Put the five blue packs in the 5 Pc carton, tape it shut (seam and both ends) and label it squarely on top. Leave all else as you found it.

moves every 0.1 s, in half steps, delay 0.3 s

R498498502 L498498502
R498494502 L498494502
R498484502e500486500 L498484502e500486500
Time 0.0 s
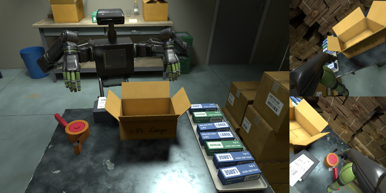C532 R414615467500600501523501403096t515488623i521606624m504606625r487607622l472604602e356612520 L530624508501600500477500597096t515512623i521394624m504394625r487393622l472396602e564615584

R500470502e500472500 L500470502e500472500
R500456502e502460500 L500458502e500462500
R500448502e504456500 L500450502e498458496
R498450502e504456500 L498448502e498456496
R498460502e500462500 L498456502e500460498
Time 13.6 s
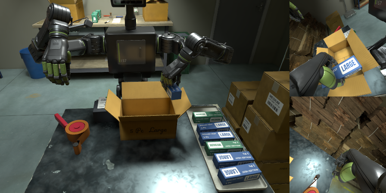C532 R427580409500600501505501400020t515530625i521564625m504564626r488565622l473567609e379577471 L525614454512598512597486520027t515483625i515426625m506455564r490459557l478458552e597590498

L490502497500506500500
hold
L500496502498500500500
hold
Le502494502
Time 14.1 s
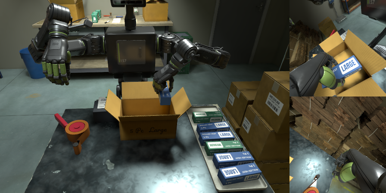C532 R427580409500600501505501400020t515530625i521564625m504564626r488565622l473567609e379577471 L518617450513599510599486505027t515483625i515426625m506455564r490459557l478458552e590592489

Le506478504
Le506468508
Re500500500 Le506466508
Le504462508
L498500504e502470506
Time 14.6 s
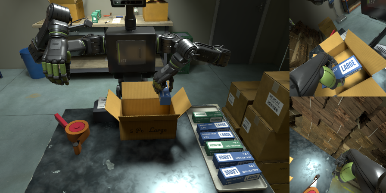C532 R427580409500600501505501400020t515530625i521564625m504564626r488565622l473567609e379577471 L518618450513599510599486505027t515483625i515426625m506455564r490459557l478458552e590590490

hold
hold
hold
hold
L500500502
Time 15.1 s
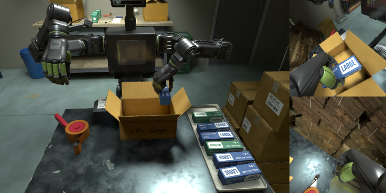C532 R427580409500600501505501400020t515530625i521564625m504564626r488565622l473567609e379577471 L518617450513599510599486505027t515483625i515426625m506455564r490459557l478458552e592582492

L500514502
L498532502
L498560500500498498500
L498582498
L498598500500498498500
L498604502e500538502
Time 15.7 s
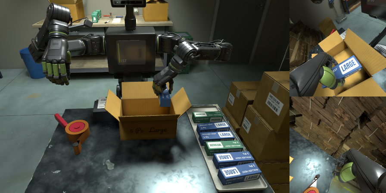C532 R427580409500600501505501400020t515530625i521564625m504564626r488565622l473567609e379577471 L518621450513599510599486505027t515483625i515426625m506455564r490459557l478458552e592584492

L498600502e498532500
L498592500
L498576502
L500554502t501492499i500507499r500499500
L500532502
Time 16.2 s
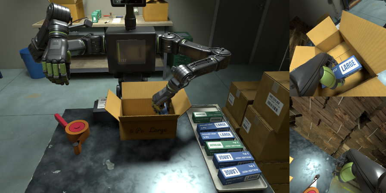C532 R427580409500600501505501400020t515530625i521564625m504564626r488565622l473567609e379577471 L518648450515598510599485506027t515483625i515426625m506455564r490459557l478458552e592594492

L500516502t501494499i500506499
Lt500498500i500502500
Lt500501500i501499500r500501500
Lt500503500i501497500
Lt500504500i501496500
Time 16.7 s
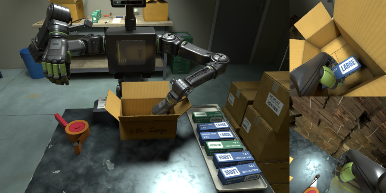C532 R427580409500600501505501400020t515530625i521564625m504564626r488565622l473567609e379577471 L518662450515598510599485506027t516483625i515426625m506455564r490458557l478458552e592600492

hold
Li500497500m500501503r500500502l500501501
Lt499500500m500501506r500501504l501502503
Lm500501507l500501503
Lm500500506l501501506
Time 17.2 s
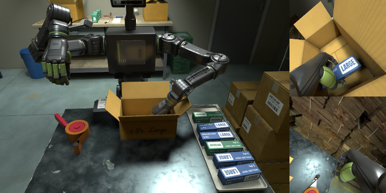C532 R427580409500600501505501400020t515530625i521564625m504564626r488565622l473567609e379577471 L518662450515598510599485506033t516487625i516421625m506455564r490459557l478459552e592600492

Lt500499500m500500504r500500502
Lm500500503r500500502
Lr500500502
Lr500500502l500500501
Lr500500502
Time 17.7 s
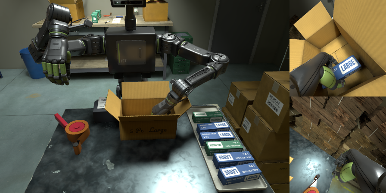C532 R427580409500600501505501400020t515530625i521564625m504564626r488565622l473567609e379577471 L518662450515598510599485506033t515486625i515420625m506457573r490460563l479461559e592600492

L500500502r500500502
Lr500500502
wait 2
L500484502
L500466502
L500442502
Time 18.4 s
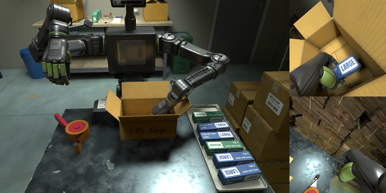C532 R427580409500600501505501400020t515530625i521564625m504564626r488565622l473567609e379577471 L518662450515598510599485506033t515486625i515420625m506457574r490460566l479461559e592600492

L500420504500498500500t500502500i499498500
L500404504500496500500e504460500
L502398504500494500500e504452500
L510400501500488500500
L522408499500482500500
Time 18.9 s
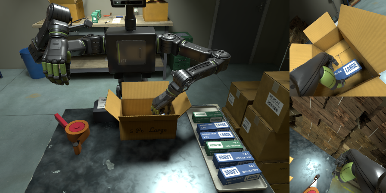C532 R427580409500600501505501400020t515530625i521564625m504564626r488565622l473567609e379577471 L518648450514598510599485508034t515487625i515419625m506457574r490460566l479461559e593596493

L542420496498476502500
L560434493498470502500
L572450490498466502500
L578464490498464502500
L580478489496464502500e529496554
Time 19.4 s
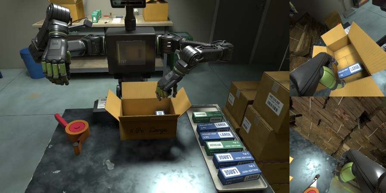C532 R427580409500600501505501400020t515530625i521564625m504564626r488565622l473567609e379577471 L526622449511599511595486527035t515488625i515418625m506457574r490460566l479461559e598585499

L577490488496464502500e525494553
L575498488498464502500
L578504490498464502500
L580510489496464502500
L580514489496464500500
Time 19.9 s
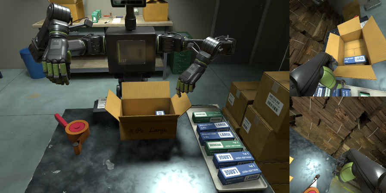C532 R427580409500600501505501400020t515530625i521564625m504564626r488565622l473567609e379577471 L546617445505599511583490555035t515488625i515418625m506457574r490460566l479461559e604584511

L579514487498464500500
L577518488498464502500
L568526490496464502500
L556532493496464502500
L540542496496464502500
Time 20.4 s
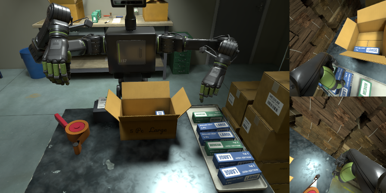C532 R428580409500600501505501400020t515530625i521564625m504564626r488565622l473567609e379577471 L568621442499600510559492580035t515488625i515418625m506457574r490460566l479461559e608586524

L528550498498464500500
L518554499498464500500
L510554499496462502500
L506554500496462502500
L502554502496464502500
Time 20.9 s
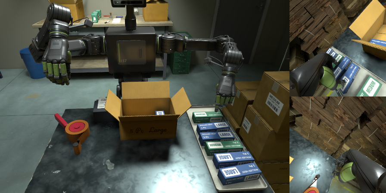C532 R428580409500600501505501400020t515530625i521564625m504564626r488565622l473567609e379577471 L580633440495600506529496596035t515488625i515418625m506457574r490460566l479461559e610589533

L500550502496466502500
L500544502498470502500
L498532502498478500500
L496518502498486500500
L498506502
